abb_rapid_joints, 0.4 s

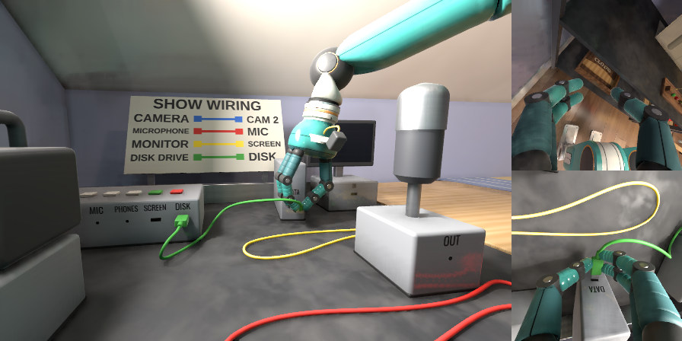R joints 134 81 -114 104 112 -58 -44, 534 -251 827, 7 19 -98, 9 98 20, 9, tips 0 -14 144, 12 11 146, -12 13 146. L joints -24 27 -16 127 -6 -25 147, 237 236 547, 68 -18 -72, 23 -87 44, 40, tips 0 29 145, 12 -28 146, -12 -28 146. Torso joints 354. Base. Camera 178 -33 937, 93 -35 -12, -35 -94 0
T_ROB_R: MoveAbsJ [133.9,81.2,-114.0,104.0,111.9,-57.8,-44.1], vmax, fine, tool0;
T_ROB_R: g_MoveTo 8.7;
T_ROB_R: Set_thumb [0.0,-13.5,144.1];
T_ROB_R: Set_index [11.5,11.4,145.5];
T_ROB_R: Set_middle [-11.5,13.2,146.0];
T_ROB_L: MoveAbsJ [-23.9,27.2,-15.9,126.6,-6.2,-24.5,147.2], vmax, fine, tool0;
T_ROB_L: g_MoveTo 40.1;
T_ROB_L: Set_thumb [0.0,29.3,145.3];
T_ROB_L: Set_index [11.5,-27.7,146.3];
T_ROB_L: Set_middle [-11.5,-28.0,146.5];
Set_torso [354.2];
Set_base [0.0,0.0,0.0];

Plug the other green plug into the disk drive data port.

T_ROB_R: MoveAbsJ [133.1,78.2,-114.5,96.7,115.5,-58.4,-49.6], vmax, fine, tool0;
T_ROB_R: g_MoveTo 0.0;
T_ROB_R: Set_thumb [0.0,11.6,130.1];
T_ROB_R: Set_index [11.5,-7.2,136.6];
T_ROB_R: Set_middle [-11.5,-7.7,136.0];
T_ROB_L: MoveAbsJ [-23.7,27.2,-16.0,126.7,-6.1,-24.8,147.2], vmax, fine, tool0;
T_ROB_L: g_MoveTo 39.8;
T_ROB_L: Set_thumb [0.0,29.2,144.8];
T_ROB_L: Set_index [11.5,-27.5,146.4];
T_ROB_L: Set_middle [-11.5,-27.9,146.9];
Set_base [-0.1,0.0,0.0];
